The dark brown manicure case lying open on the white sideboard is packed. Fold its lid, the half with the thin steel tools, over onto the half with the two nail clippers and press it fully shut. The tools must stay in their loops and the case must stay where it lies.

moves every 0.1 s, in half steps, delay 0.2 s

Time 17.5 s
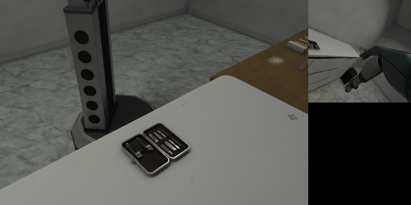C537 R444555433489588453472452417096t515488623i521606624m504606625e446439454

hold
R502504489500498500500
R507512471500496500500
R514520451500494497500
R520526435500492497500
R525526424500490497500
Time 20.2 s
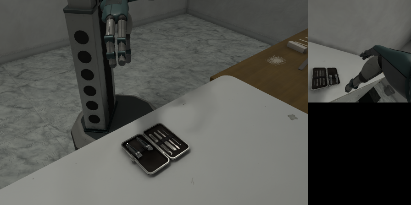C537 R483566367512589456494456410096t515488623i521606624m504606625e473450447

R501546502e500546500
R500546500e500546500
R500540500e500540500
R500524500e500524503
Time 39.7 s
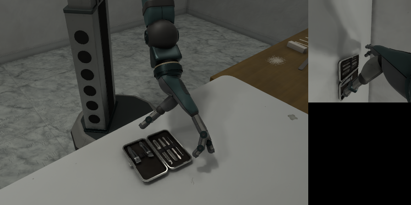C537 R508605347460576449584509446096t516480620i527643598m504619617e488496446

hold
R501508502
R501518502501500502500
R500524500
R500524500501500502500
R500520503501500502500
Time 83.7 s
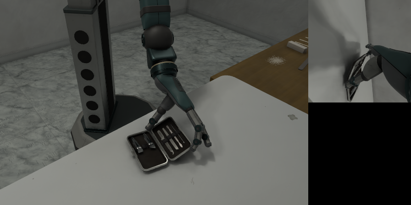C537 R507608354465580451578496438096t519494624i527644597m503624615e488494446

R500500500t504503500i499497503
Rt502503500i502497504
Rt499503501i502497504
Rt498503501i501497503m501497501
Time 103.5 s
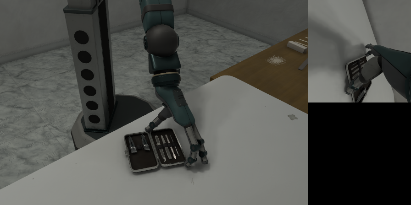C537 R508612351468592480567507426096t514487623i527643597m503621616e487504446

hold
Rt498505501m500498501
hold
Rt497504501
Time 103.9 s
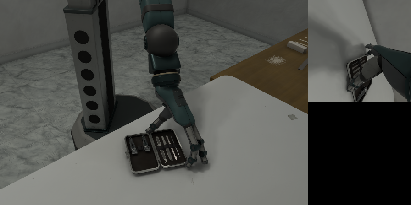C537 R508612351468593480567507426096t511491624i527643597m503623615e487504446

Rt500503501
Rt503503501
Rt506502501
hold
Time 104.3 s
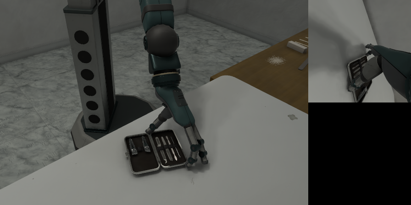C537 R508612351468593480567507426096t510491624i527643597m502623615e487504446

hold
R500502503500498500500
R498502504498496501500
R499502506496494505500
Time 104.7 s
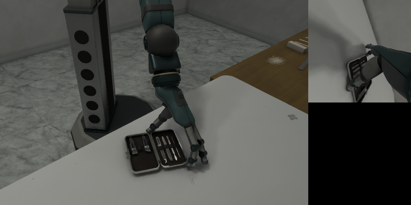C537 R508612351468592480567508426096t513491624i527643597m502623615e487504446

R500502507495492506500
R501504509495490506500m500498501
R501504509495490506500
R502504506495490506500m501499501
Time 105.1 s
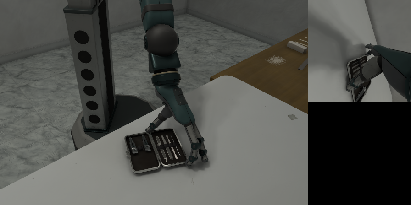C537 R507612352466591476570508430096t514491624i527643597m502623615e487502446

R502504506493490505500
R502504506492492506500
R502504506495494503500
hold
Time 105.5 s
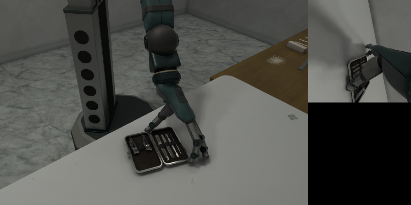C537 R508612353464588470574508434096t514491624i527643597m502624615e488500446

hold
R500500500m500499501
Rt502502501
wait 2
Rt499502501
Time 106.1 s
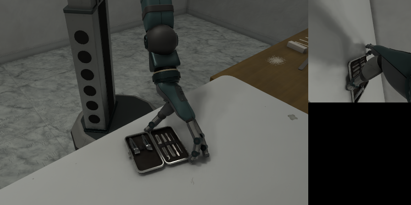C537 R507612353463587467576508435096t514492624i527643597m503625616e488499446

hold
R502502499500500500500
R502500499503500500500t499503501m501499501
Rt498503501
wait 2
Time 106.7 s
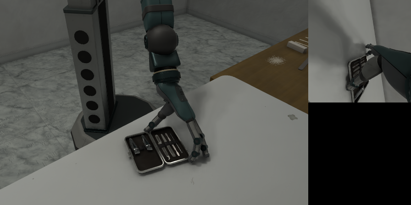C537 R507612353463587468576509436096t513492624i527643597m503625616e488499446

Rt500501500m500499500
Rt500499500
Rt499499500
Rt500499500m501500501
hold
Rt499500500
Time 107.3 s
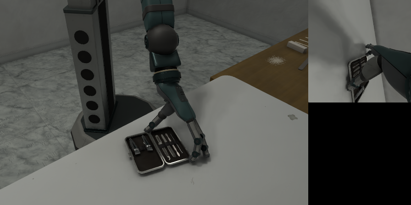C537 R508612353463587468576509435096t512492624i527643597m502625615e488499446

Rt498500500m500499500
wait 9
R498502501502502499500
R500502503500502497500
Rm500500501
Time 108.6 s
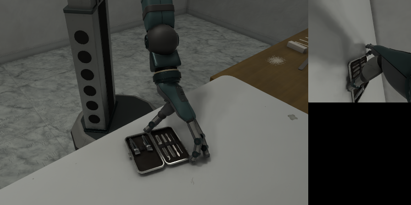C537 R508612353463587468576509435096t510491624i527643597m502626615e488500446

hold
hold
Rt503498500
Rt501505501
Rt499511503
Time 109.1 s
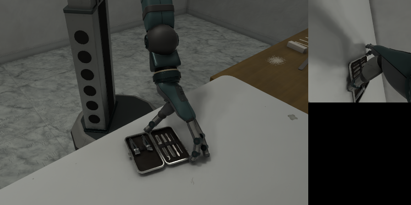C537 R508612354463588469575508435096t511491624i527643597m502626616e488499446

hold
Rt503511503
Rt503511502
Rm500498501
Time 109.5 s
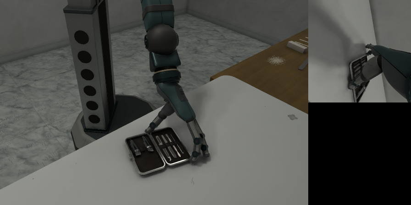C537 R508612354463588469575508435096t510497625i527643597m502628615e488499446

R502502499t503509502
Rt499509502m500496502
hold
Rt502508502
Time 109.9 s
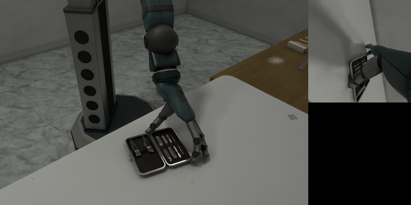C537 R507612353463588469575509435096t511499626i527643597m502630615e488499446

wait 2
R504502502t502506501
R502502503498496501500
R502502506495494503500
R503502508493492505500t500506501
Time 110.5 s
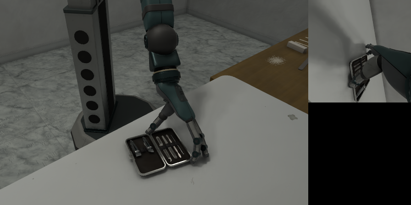C537 R507612354463587469576509435096t511499625i527643597m502630614e488499446

R501502509493492505500t498506501
R500500507492492506500
R501500504491492504500
R501500504491494504500
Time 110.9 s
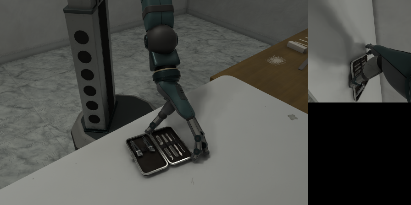C537 R507613355461584462579509440096t509500625i527643597m502630614e489497446

R500500507491494504500
R499500506491494504500
R501500504492494503500
R501500504492496503500
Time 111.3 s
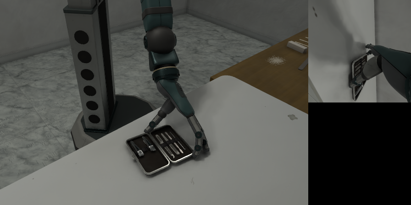C537 R507612356461580454582507443096t509500625i527643597m502630614e489496446

R500500503494496502500
R500500503497498502500
R500500503498498501500
R500500500
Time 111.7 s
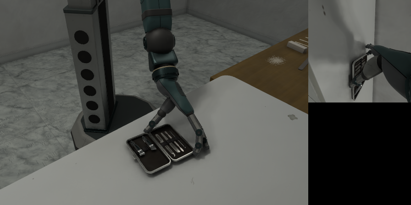C537 R507612356461577450583507445096t509500625i527643597m502630614e489496446

hold
hold
R500498500497500500500
R501498502493498500500
R500500503491496501500
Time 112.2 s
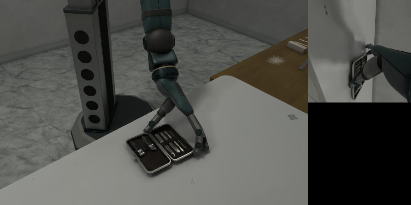C537 R507612356461577449584506445096t509500625i527643597m502630614e489496446

R499500506491496504500
R499500506491494504500
R498500504488494504500
R498502504488496504500
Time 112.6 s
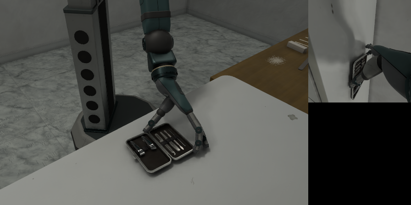C537 R507612357461572443585505448096t509500625i527643597m502630614e489496446

R498502504488496504500
R498502504488496504500
R498502504488496504500
R498502504488496504500
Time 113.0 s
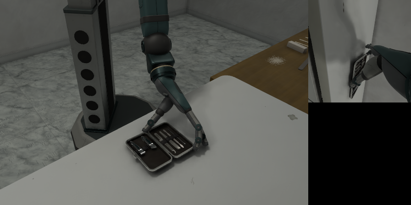C537 R506612357461566435587502450096t509500625i527643597m502630614e489498446

R500502503488496504500
R500502503488496504500
R500502503488496504500
R500502503490498502500
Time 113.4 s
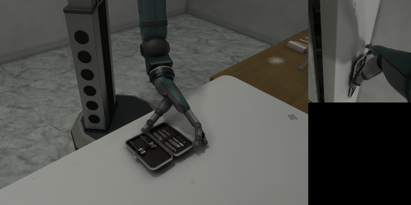C537 R506612357462560429588501453096t508500625i527643597m502630614e489499446

R500500503491498501500
R500500503491498501500
hold
hold
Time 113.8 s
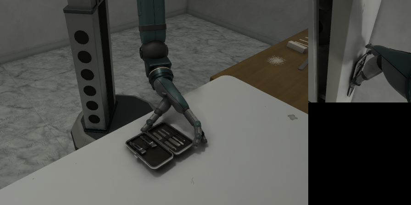C537 R506612358462553424589499455096t508500625i527643597m502630614e489502447

hold
R500498500
R500496500
R500492500
R500490500t505505501
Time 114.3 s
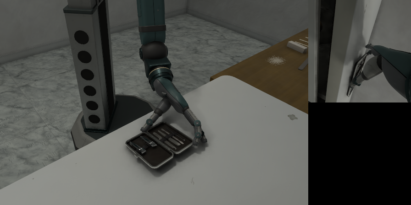C537 R506612358462552424589499455096t508500625i527643597m502630614e489502447

R500490500
R500490500498500501500t503504501
R500492500t500505501
R500494500t500505501
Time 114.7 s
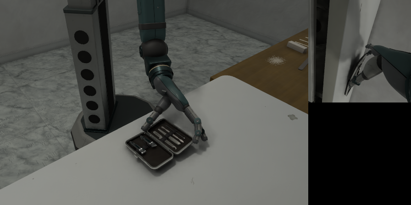C537 R506610358462552424589499455096t511501626i527643597m502629615e489500446

Rt504503501m500499501
hold
Rt505500500
Rt506501501
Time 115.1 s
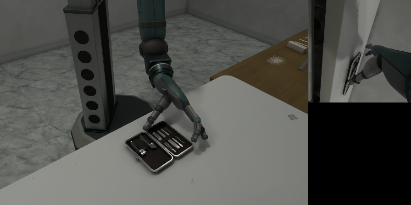C537 R506609358462551423589499455096t513506627i527643597m502626617e489499446

Rt506502501
R500500500t504495499i499495506m502490503
R502492499503502498500t501463485i494477519m502493501
R500482497507504493500t499457480i495477518
R501478494511508488500t497470485
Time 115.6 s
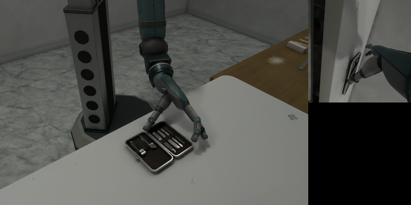C537 R506608358462552423589499455096t516503627i526640600m503621618e489498446

R501482494513510484500t499494496
R501488492516512481500t499505503
R501492492518514480500t501506503
R501494492520516479500t501504502
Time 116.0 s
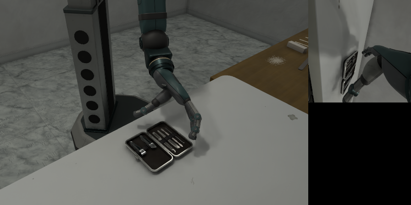C537 R506605357463560429587495450096t514468611i522620616m504619618e489493446

R503496493520516479500
R504496495520516479500
R502496496520518479500
R500496497520518479500
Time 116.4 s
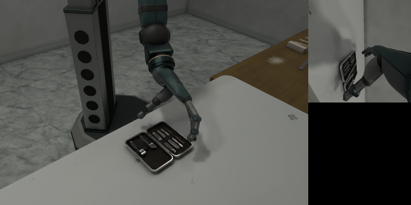C537 R506604356467576444578490439096t515474615i522619616m504619618e488489445

R500496497519518482500
R500498497519518482500
R502496496519520482500
R502496499519520482500
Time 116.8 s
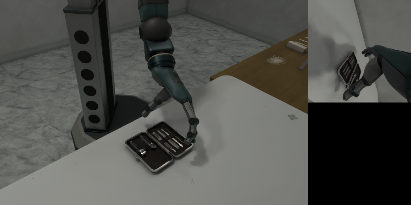C537 R507604356472588461567489427096t515474615i522619616m504619618e487488445

R502498499517520483500
R502500499516520484500
R502502499515518487500
R500504500512514489500
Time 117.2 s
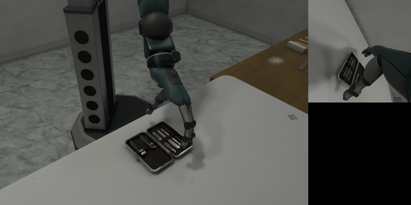C537 R507604356479595477554491416096t515474615i522619616m504619618e487488445

R501506502507510493500
R501506502504506495500
hold
hold
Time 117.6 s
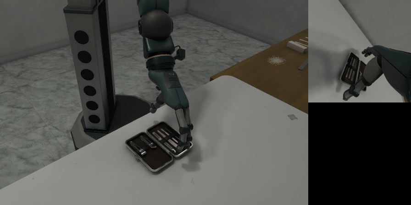C537 R508605356485598486545494411096t515474615i522619616m504619618e487489445

R502504499496498501500
R503506500491496501500
R504508502488496501500
R506508501488496501500
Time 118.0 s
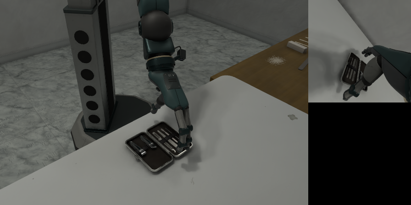C537 R508606356485598484545493411096t515474615i522619616m504619618e487490445

R504508499488496501500
R504508499488496501500
R507508495490498500500
R509510491490498500500
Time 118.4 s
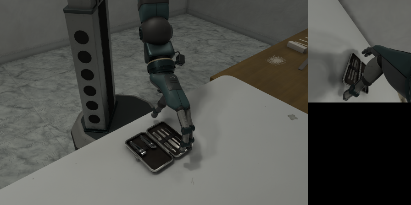C537 R509607356485596477548486413096t515474615i522619616m504619618e487491445

R515506482494498499500
R518502477497498500500
R518500477
R518500480500498500500
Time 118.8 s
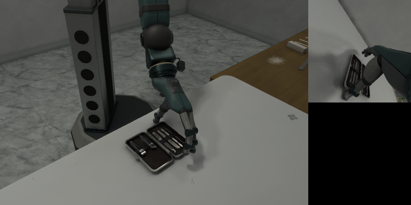C537 R512609353486594470549481415096t515474615i522619616m504619618e488496446

R516500484
R512498486
R507500493
hold
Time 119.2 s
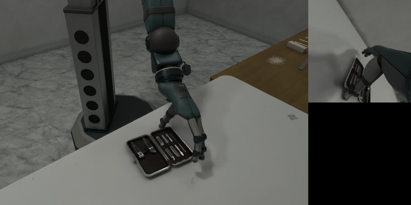C537 R515609349486594470550481416096t515474615i522619616m504619618e489500446

hold
hold
R498492504499496506500
R494486509501490512500
R491486509501486516500
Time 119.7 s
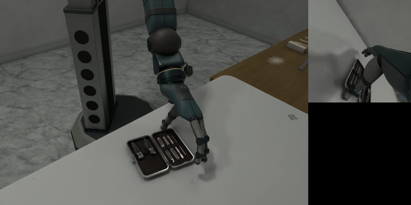C537 R515609348486594470551481416096t515474615i522619616m504619618e489500446

R491494509502484520500
R490498507503482522500
R491500504503482522500
R492498503502482520500
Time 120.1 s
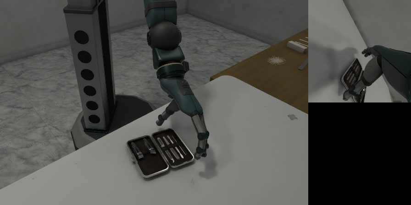C537 R513607350477592469562489422096t515474615i522619616m504619618e489496446

R492500503502482520500
R494502502503484518500
R496502501503486515500
R496502501502488510500
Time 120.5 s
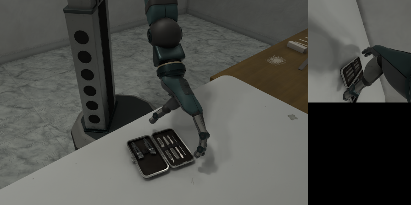C537 R511607351468589467572501431096t515474615i522619616m504619618e489496446

R497502500501492509500
R499502498501496504500
hold
hold
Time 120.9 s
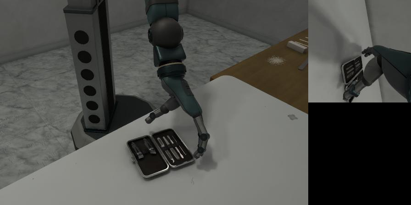C537 R510607350463586465577507437096t515474615i522619616m504619618e489497446

hold
Rt504498501i503510494
Rt505506505i504517488
Rt500507505i504517488
Rt497506503i503514487
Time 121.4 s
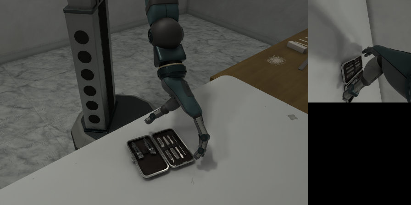C537 R510607350463586465577507437096t519474617i524629611m504619618e489497446

Ri501508491
hold
Ri500502497
hold
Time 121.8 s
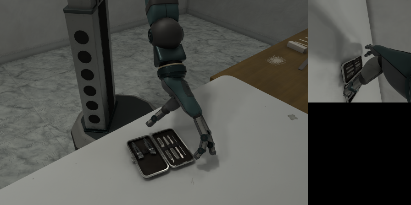C537 R510607350463586465577507437096t516480620i526642598m504619618e489497446

hold
R500506500t501501500i500499501
R500512500
R500516500t501500500
R500514500t501500500i500499501
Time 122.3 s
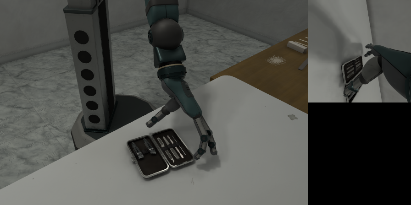C537 R510609350463586465577508437096t516480620i526642597m504619618e489498446

R500514500
R500512500t501500500
R500508500t501500500
R500506500i500500501
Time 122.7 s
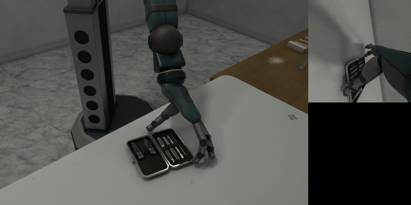C537 R510612350463586465577508437096t518480620i526642598m504620618e489502447

Rt501500500
Ri500501500
Rt501500500i500502498
Rt501500500
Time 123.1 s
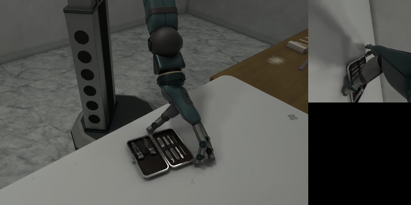C537 R510612350463586465577507437096t519480620i526643597m503620618e489503447

hold
Rt501500500i500501499
Rt501503502
Rt500502501i500501499
Rt495504502i500501499
Rt494509503i500501498
Rt494509503
Rt494510503
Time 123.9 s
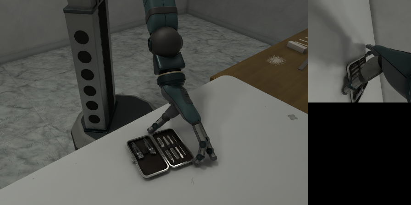C537 R510612350463586465577507437096t517483621i527645595m503620618e489503447

Rt494510502i500501498
Rt494510502i500501498
Rt494509502m501497501
Rt498506501i501501498m501495501
